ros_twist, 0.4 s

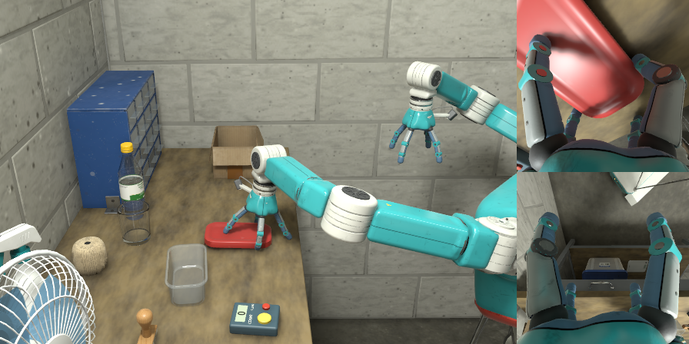R 418 8 161, 0 0 -100, 0 100 0, 126, tips 0 -73 123, 72 0 123, 0 72 123, -72 0 123. L 590 453 17, 11 8 -99, 73 -69 3, 92, tips 0 54 123, 80 0 120, 0 -52 123, -82 0 120. Camera -250 1271 744, 65 -63 -43, -70 -71 -1

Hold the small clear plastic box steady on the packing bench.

right_twist: {linear: {x: 0.000, y: 0.000, z: 0.000}, angular: {x: 0.00, y: 0.00, z: 0.00}}
right_gripper: {position: 0.126}
right_thumb: {thumb_x: 0.000, thumb_y: 0.000, thumb_z: 0.000}
right_index: {index_x: 0.000, index_y: 0.000, index_z: 0.000}
right_middle: {middle_x: 0.000, middle_y: 0.000, middle_z: 0.000}
right_ring: {ring_x: 0.000, ring_y: 0.000, ring_z: 0.000}
left_twist: {linear: {x: -0.015, y: 0.007, z: -0.001}, angular: {x: 0.00, y: 0.00, z: 0.00}}
left_gripper: {position: 0.078}
left_thumb: {thumb_x: 0.000, thumb_y: 0.008, thumb_z: 0.001}
left_index: {index_x: -0.008, index_y: 0.000, index_z: 0.003}
left_middle: {middle_x: 0.000, middle_y: -0.008, middle_z: 0.002}
left_ring: {ring_x: 0.000, ring_y: 0.000, ring_z: 0.000}
